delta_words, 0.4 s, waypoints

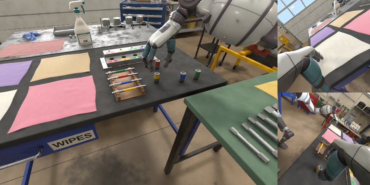R 85 278 495, 0 100 0, -92 0 -39, 52, tips 22 22 153, 30 94 155, 6 94 154. L -677 341 144, 0 100 0, 30 0 -96, 119, tips 21 13 152, 30 -130 154, 6 -130 154. Base. Head -17 41. Camera 1233, 0 66 75, 100 0 0

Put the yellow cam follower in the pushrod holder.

R down 16 tipaway 0 close 5t500501500i500497500m500498500 L right 0
